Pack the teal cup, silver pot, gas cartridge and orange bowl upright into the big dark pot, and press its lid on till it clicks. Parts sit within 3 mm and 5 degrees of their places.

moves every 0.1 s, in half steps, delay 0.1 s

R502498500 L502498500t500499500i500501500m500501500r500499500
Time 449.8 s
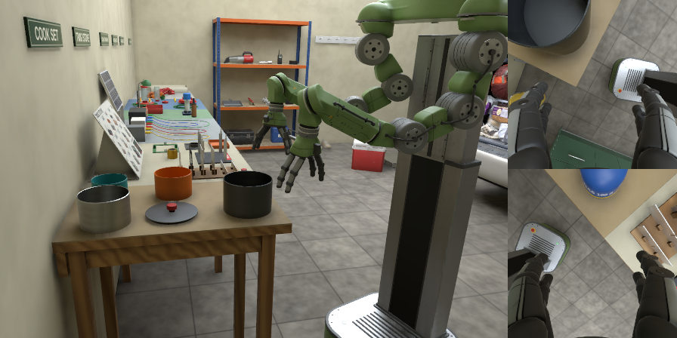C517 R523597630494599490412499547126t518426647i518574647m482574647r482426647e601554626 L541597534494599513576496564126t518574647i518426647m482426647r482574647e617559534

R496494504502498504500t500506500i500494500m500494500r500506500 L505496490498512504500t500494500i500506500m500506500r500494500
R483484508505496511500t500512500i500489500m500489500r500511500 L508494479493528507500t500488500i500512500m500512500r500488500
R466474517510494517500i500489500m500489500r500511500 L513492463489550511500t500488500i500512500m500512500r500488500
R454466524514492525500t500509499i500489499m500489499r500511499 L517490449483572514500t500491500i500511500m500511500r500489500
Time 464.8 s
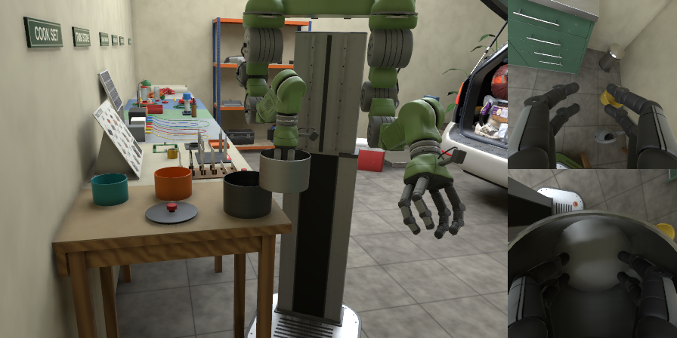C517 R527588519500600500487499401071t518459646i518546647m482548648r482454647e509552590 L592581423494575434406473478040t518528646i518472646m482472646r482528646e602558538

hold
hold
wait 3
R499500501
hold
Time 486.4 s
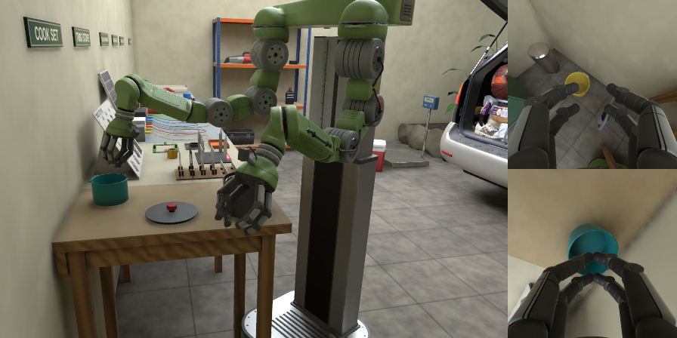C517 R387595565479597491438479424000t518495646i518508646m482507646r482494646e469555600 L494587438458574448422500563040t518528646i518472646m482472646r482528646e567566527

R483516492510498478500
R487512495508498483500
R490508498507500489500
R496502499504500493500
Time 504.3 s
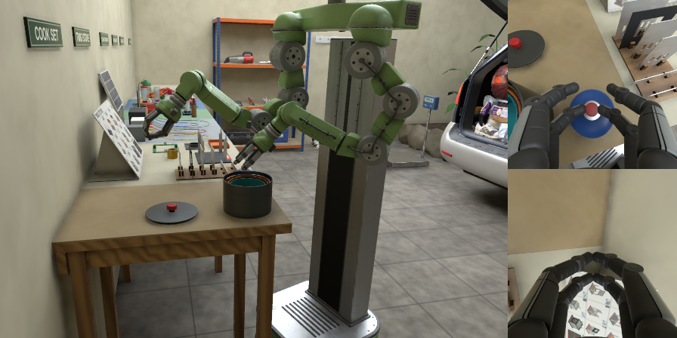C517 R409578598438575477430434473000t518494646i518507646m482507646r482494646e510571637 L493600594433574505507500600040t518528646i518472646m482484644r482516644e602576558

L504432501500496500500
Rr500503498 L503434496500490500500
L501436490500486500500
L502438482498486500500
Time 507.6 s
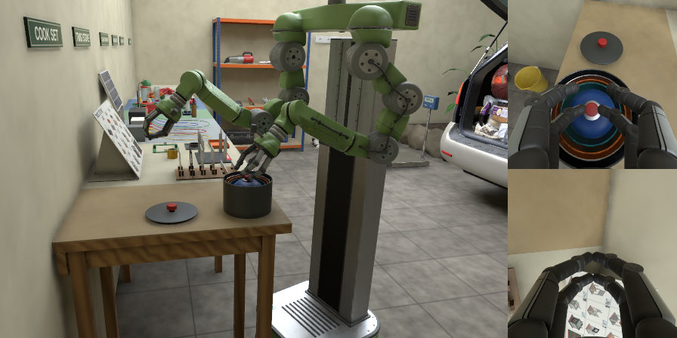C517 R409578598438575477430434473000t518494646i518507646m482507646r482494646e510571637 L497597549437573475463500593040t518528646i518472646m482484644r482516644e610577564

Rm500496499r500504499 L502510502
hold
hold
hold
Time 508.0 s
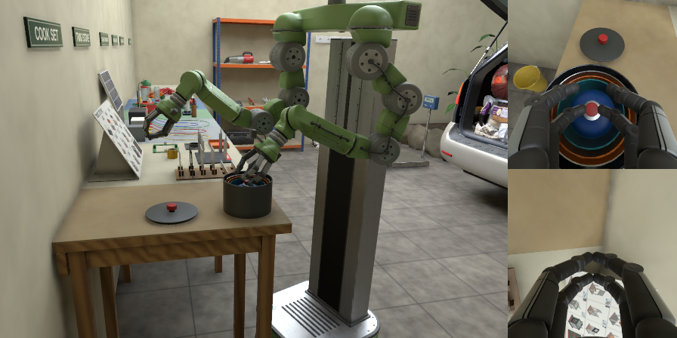C517 R409578598438575477430434473000t518494646i518507646m482507646r482494646e510571637 L497600549437573475463500593040t518528646i518472646m482484644r482516644e611577564

L504496501m500509497r500492497
L504494501m500501500r500499500
L502494500t500501500i500499500m500499500r500501500
L500490500t500502500i500498500m500498500r500501500
Ri500496499 L500476500t500503500i500497500m500498500r500502500
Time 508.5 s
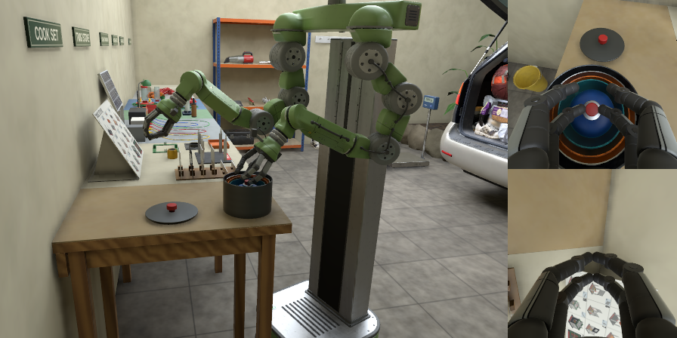C517 R409578598438575477430434473000t518494646i518507646m482507646r482494646e510571637 L497599549437573475463500593040t518528646i518472646m482482645r482517645e611577564

L492462499t500504500i500496500m500498500r500503500
L463464491t500506500i500494500m500487501r500513501
L429472484497498504500t500504500i500496500m500487501r500514501
L412484480t500501500m500488501r500512501
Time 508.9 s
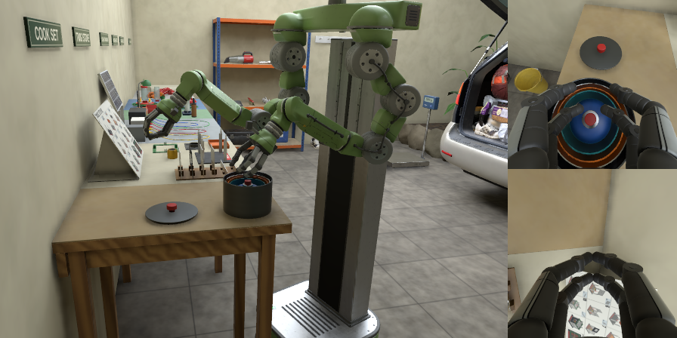C517 R409578598438575477430433473000t518494646i518507646m482507646r482494646e510571637 L491592547437573475463500593050t518534646i518468646m482476645r482524645e604577564

L404494479497498504500m500493501r500507501
L404504479499498506500
L406512479499498506500r500502501
L408520479497500506500
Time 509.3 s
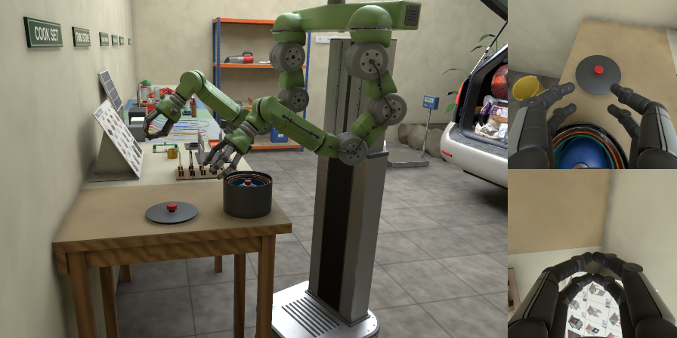C517 R409578598438575477430434473000t518494646i518507646m482507646r482494646e510571637 L470592543435571473461500592052t518534646i518466646m482467646r482533646e584578564

L410528479497500506500
L416538478497498506500
L422542481499498506500
L435540485499500506500
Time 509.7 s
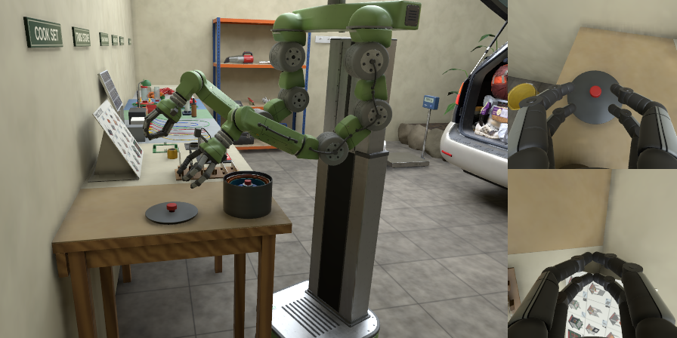C517 R409578598438575477430434473000t518494646i518507646m482507646r482494646e510571637 L451599538433569471460501592052t518534646i518466646m482467647r482534647e568578562

L449534489
Rm500497498 L465526493499500504500
L476520495
L490512499
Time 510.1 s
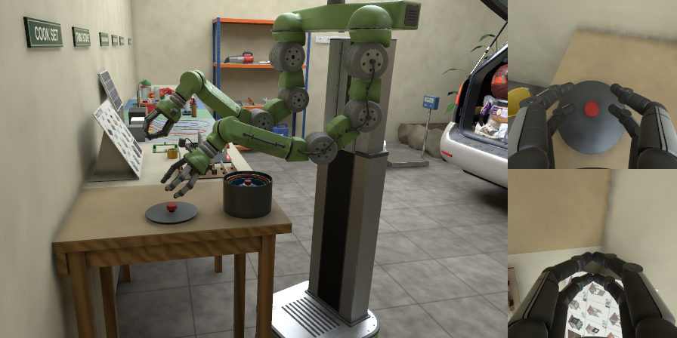C517 R409578598438575477430434473000t518494646i518507646m482507646r482494646e510571637 L440606536432567470460500592052t518534646i518466646m482467647r482534647e559577561

hold
hold
Rm500496499
L502502498
L503518496
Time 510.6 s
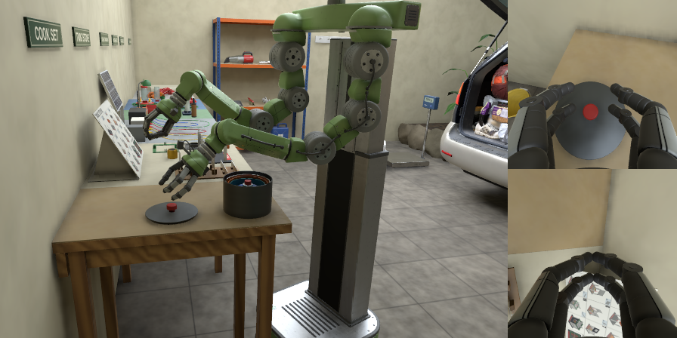C517 R409578598438575477430434473000t518494646i518507646m482508646r482495646e510571637 L439607535431567471460500592052t518534646i518466646m482467647r482534647e558577561

L503534496
L502540498
L502536500
L502530500
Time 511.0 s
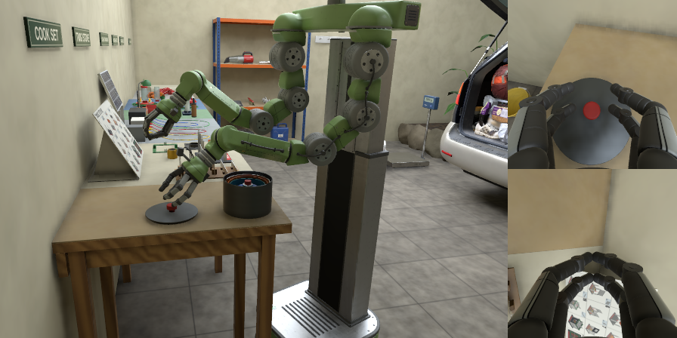C517 R409578598438575477430434473000t518494646i518507646m482508646r482495646e510571637 L439613535431567471460500592052t518534646i518466646m482467647r482534647e558578561

L502522500
L504510499
L504502499
hold
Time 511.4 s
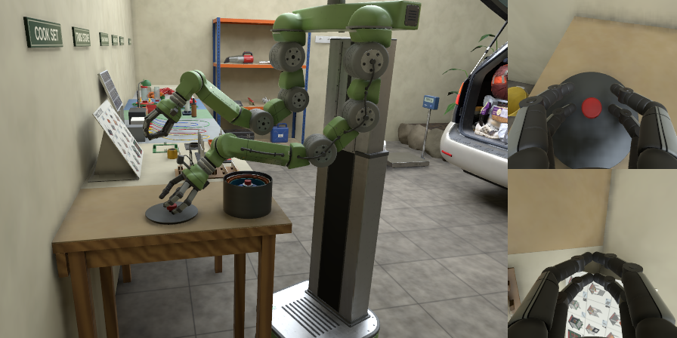C517 R409578598438575477430434473000t518494646i518507646m482508646r482495646e510571637 L439618535431567471460500592052t518534646i518466646m482467647r482534647e559579561

Rr500503499
Lm500509500r500491500
Lm500512501r500488501
Rr500503498 Lm500519495r500481495
Lm500519494r500481494
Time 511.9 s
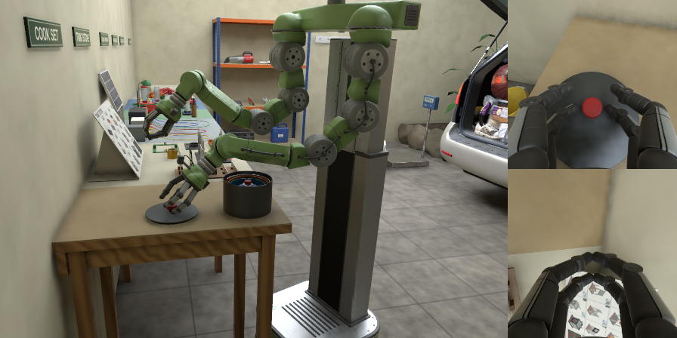C517 R409578598438575477430434473000t518494646i518507646m482507646r482494646e510571637 L439618535431567471460500592052t518534646i518466646m482474647r482526647e559579561

Lm500519493r500481493
L502498500m500519493r500481493
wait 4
L502482500
L504460501
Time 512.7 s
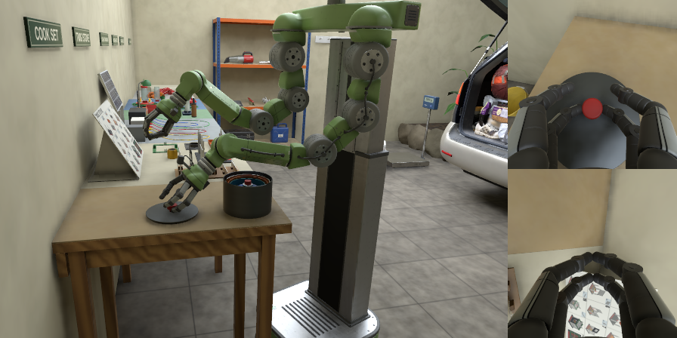C517 R409578598438575477430434473000t518494646i518507646m482507646r482494646e510571637 L439618535431567471460500592052t518534646i518466646m482479645r482521645e559579561

L510436501
L518416504
Ri500497499 L531406508
L547406511
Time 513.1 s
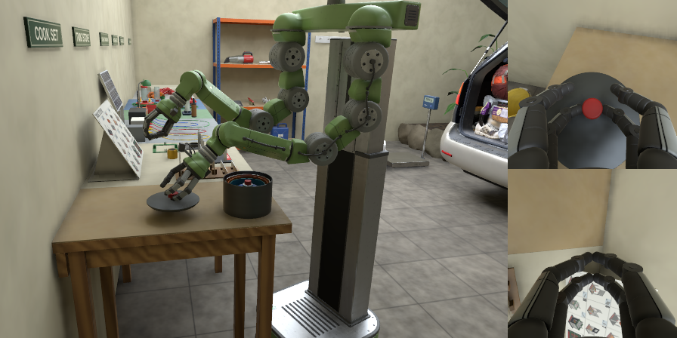C517 R409578598438575477430434473000t518494646i518507646m482507646r482494646e510571637 L440606535431566471460500592052t518534646i518466646m482479645r482521645e559577561

L565418515
L580432519
L592448521
L598462524
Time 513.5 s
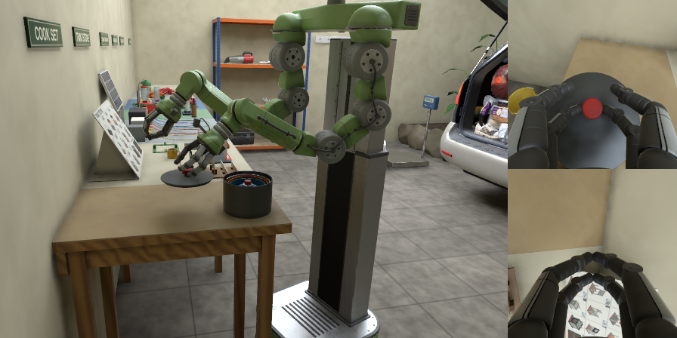C517 R409578598438575476430434473000t518494646i518507646m482507646r482494646e510571637 L453588538431566471461500592052t518534646i518466646m482479645r482521645e568576562

L604474524
L606486525
L604500524
L598512522
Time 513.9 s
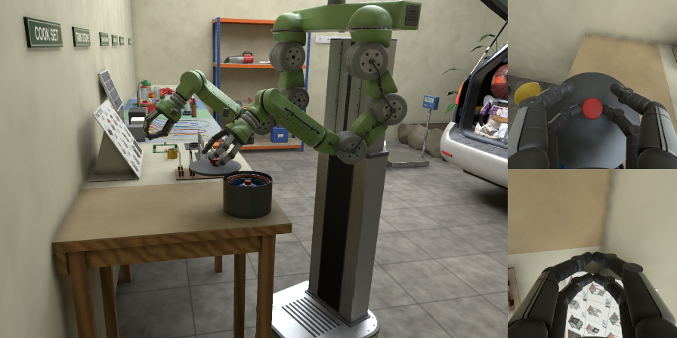C517 R409578598438575476430434473000t518494646i518507646m482507646r482494646e510571637 L475582544431566471461500592052t518534646i518466646m482479645r482521645e586577564

L584518520
L571520516
L553516513
L537512509
